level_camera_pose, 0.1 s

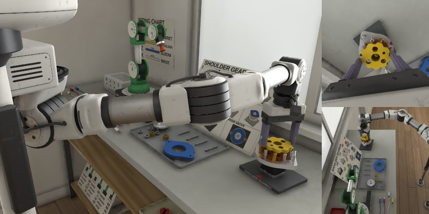R 359 414 797, 0 100 1, -99 0 -17, 82. Base. Camera 538, 0 36 93, 100 0 0
R590604449500600501401500483082 B500500500

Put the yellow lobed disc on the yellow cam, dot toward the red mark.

R590605449500600501401500483070
